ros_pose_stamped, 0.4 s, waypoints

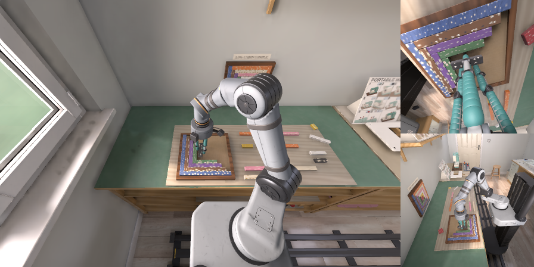R 446 160 872, -1 -1 -100, 89 45 -1, 32. Base. Head 0 50. Camera 17 170 1519, 64 0 -77, 0 -100 0
pose: {position: {x: 0.4461, y: 0.1602, z: 0.8720}, orientation: {x: -0.524, y: -0.852, z: 0.005, w: 0.001}}
gripper: {position: 0.0320}
base: {forward: 0.0000, left: 0.0000, turn_left: 0.000}
head: {pan: 0.001, tilt: 0.881}

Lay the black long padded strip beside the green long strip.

pose: {position: {x: 0.4453, y: 0.1687, z: 0.8693}, orientation: {x: -0.497, y: -0.868, z: 0.001, w: 0.003}}
gripper: {position: 0.0247}
base: {forward: 0.0000, left: 0.0001, turn_left: 0.000}
